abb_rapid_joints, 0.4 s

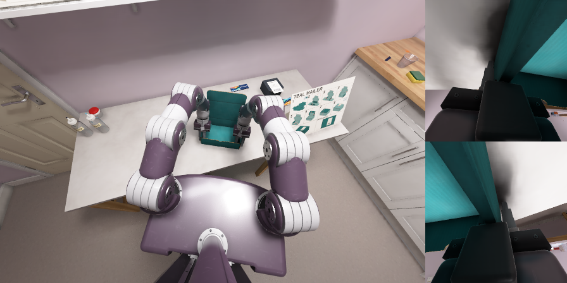R joints -12 65 24 61 5 50 9, 442 -90 22, -34 0 -94, -2 -100 1, 26. L joints -6 67 17 66 3 52 4, 444 138 27, -38 1 -93, -1 -100 0, 13. Torso joints 806. Base. Camera 3 9 843, 46 7 -88, 14 -99 0
T_ROB_R: MoveAbsJ [-12.2,64.7,23.6,61.5,5.4,50.1,9.0], vmax, fine, tool0;
T_ROB_R: g_MoveTo 26.2;
T_ROB_L: MoveAbsJ [-6.3,67.3,16.8,66.4,2.5,51.5,3.7], vmax, fine, tool0;
T_ROB_L: g_MoveTo 13.4;
Set_torso [806.1];
Set_base [0.0,0.0,0.0];

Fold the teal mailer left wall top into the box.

T_ROB_R: MoveAbsJ [-11.8,67.3,22.4,59.4,6.0,53.1,8.5], vmax, fine, tool0;
T_ROB_L: MoveAbsJ [-6.1,69.8,16.2,64.4,3.0,52.7,3.7], vmax, fine, tool0;
T_ROB_L: g_MoveTo 10.8;
Set_torso [804.7];
Set_base [0.0,0.2,0.0];
